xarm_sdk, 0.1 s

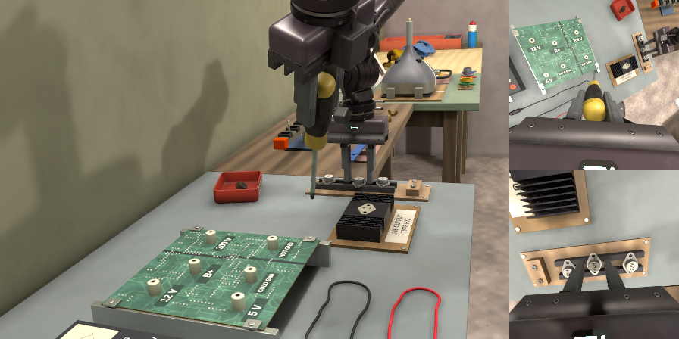R 457 -243 33, 0 0 -100, 98 -21 0, 34. L 485 218 274, 13 -48 -87, -58 -74 33, 30. Base. Camera 421 832 397, 21 -93 -30, -98 -20 -8
right.set_servo_cartesian([456.9, -243.5, 33.5, -179.9, 0.2, 78.1])
right.set_gripper_position(267)
left.set_servo_cartesian([485.2, 218.4, 274.3, 159.1, -22.2, -29.7])
left.set_gripper_position(234)
base.move(0.0, 0.0, 0.0)

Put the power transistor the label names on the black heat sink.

right.set_servo_cartesian([456.7, -243.4, 33.7, -179.9, 0.2, 78.1])
right.set_gripper_position(4)
left.set_servo_cartesian([485.1, 218.6, 274.6, 159.1, -22.3, -29.7])
left.set_gripper_position(2)
base.move(0.1, 0.0, 0.0)
